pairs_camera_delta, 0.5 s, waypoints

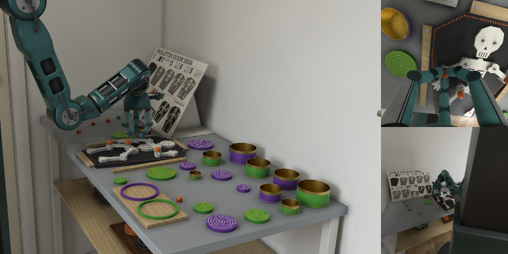R -183 23 1724, -3 95 31, 16 31 -94, 9, tips 0 -12 151, 11 7 151, -12 7 151. Base. Camera 593, 4 -95 -30

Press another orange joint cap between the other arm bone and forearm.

position x=-1 y=+9 z=+3 rotation rx=-0.2 ry=-0.1 rz=+0.4 grip=-9 thumb thumb_x=+0 thumb_y=+13 thumb_z=-7 index index_x=-19 index_y=-11 index_z=-12 middle middle_x=+19 middle_y=-10 middle_z=-11 | base forward=+0 left=+0 turn_left=+0.0
